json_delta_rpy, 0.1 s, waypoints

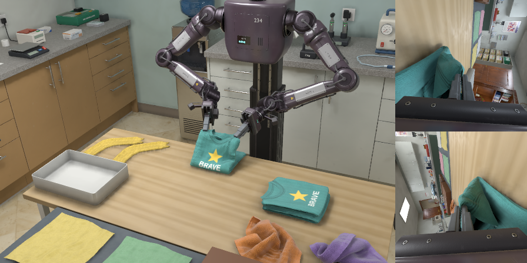R 472 -76 117, 89 29 -35, -33 -11 -94, 2. L 473 72 117, 89 -29 -35, 33 -11 94, 3. Base. Camera 1908 681 985, -77 -43 -47, -46 89 -5

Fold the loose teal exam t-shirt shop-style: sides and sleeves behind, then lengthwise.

{"right": {"position": {"x": 41.2, "y": -0.6, "z": 38.3}, "rotation": {"roll": -2.0, "pitch": 5.9, "yaw": 0.3}, "grip": 0.03}, "left": {"position": {"x": 41.1, "y": -1.2, "z": 38.1}, "rotation": {"roll": 2.1, "pitch": 5.5, "yaw": 0.1}, "grip": 0.03}, "base": {"forward": 0.8, "left": -0.1, "turn_left": 0.0}}
